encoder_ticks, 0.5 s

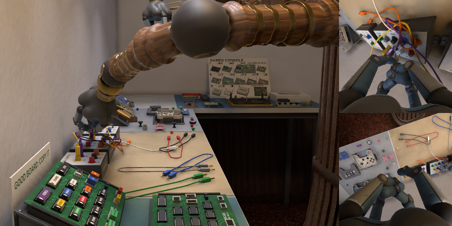R joints 87 108 -75 107 120 -99 0, 519 -497 367, -7 13 -99, 90 44 0, 0, tips 0 20 149, 20 0 179, 0 -24 108, -19 0 179. L joints 34 89 -105 102 73 -29 17, 763 -87 109, 36 -64 -67, -34 58 -74, 0, tips 0 -20 148, 14 0 177, 0 24 107, -11 1 176. Torso joints 301. Base. Camera 581 1174 383, -6 -98 -18, -100 6 0
3034,3272,1195,3263,3408,924,2043,0,0,20,149,20,0,179,0,-24,108,-19,0,179,2429,3057,855,3206,2877,1719,2243,0,0,-20,148,14,0,177,0,24,107,-11,1,176,301,0,0,2048

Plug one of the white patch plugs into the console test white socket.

3034,3272,1195,3263,3408,924,2043,0,0,26,142,20,0,179,0,-26,113,-20,0,179,2429,3044,850,3200,2866,1723,2242,0,0,-26,141,-5,0,164,0,26,113,7,0,164,301,0,0,2048
